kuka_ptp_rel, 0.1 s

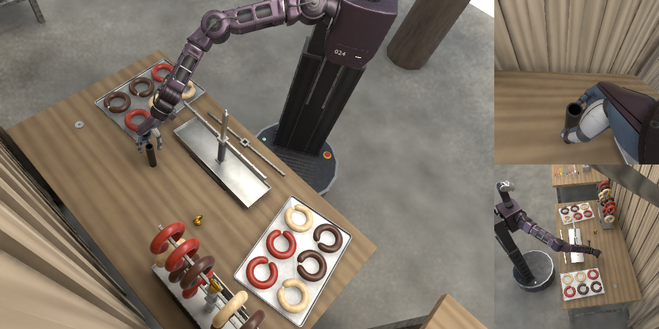R joints 50 70 -86 55 64 -10 86, 506 -578 105, 46 25 -85, 48 -88 0, 30, tips 13 10 105, 12 69 105, 5 37 62, -8 34 56, -18 33 50. Torso joints 709. Base. Camera 1097 -230 1158, -51 -1 -86, -22 97 12

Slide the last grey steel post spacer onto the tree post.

GRIP(25.9)
SET_thumb({thumb_x -0.1, thumb_y 4.4, thumb_z 0.0})
SET_index({index_x 0.0, index_y -5.2, index_z 0.0})
